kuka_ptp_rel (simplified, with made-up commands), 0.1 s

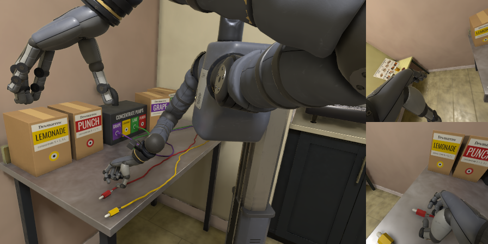R joints 26 29 -80 118 -15 -87 125, 404 -31 37, 27 40 -88, 83 -55 0, 16, tips 17 25 106, 17 69 108, 6 43 74, -10 40 66, -21 39 59. L joints 9 102 25 133 95 -80 49, 386 315 441, 0 0 -100, -100 0 0, 96, tips 15 12 123, 21 -106 124, 4 -106 125, -13 -107 122, -28 -104 102. Torso joints 869. Base. Camera 237 682 523, -10 -95 -30, -99 8 8

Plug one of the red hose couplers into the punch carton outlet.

R: PTP_REL {A1 0.00, A2 0.02, A3 0.00, A4 -0.07, A5 -0.01, A6 0.32, A7 0.04}
R: GRIP(15.9)
L: PTP_REL {A1 0.02, A2 -0.08, A3 -0.03, A4 -0.03, A5 -0.04, A6 -0.04, A7 -0.06}
